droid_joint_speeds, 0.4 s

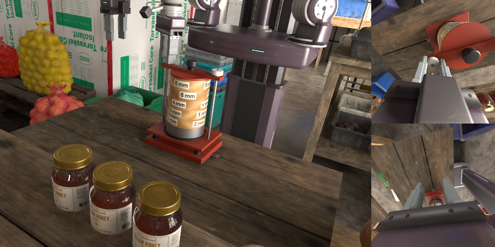R joints 39 10 21 116 0 33 -129, 304 -388 1057, 0 0 -100, -100 0 0, 50. L joints -51 27 27 82 0 45 -158, 337 -149 1032, 0 0 -100, 47 88 0, 31. Torso joints 790. Base. Camera 1095 343 1241, -80 -43 -42, -51 86 9

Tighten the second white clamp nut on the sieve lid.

[0.00, 0.00, 0.00, 0.00, 0.00, 0.00, 0.00, 0.47, 0.00, 0.01, 0.00, -0.01, 0.00, 0.00, -0.38, 0.56, 0.000, 0.000, 0.000, 0.000]
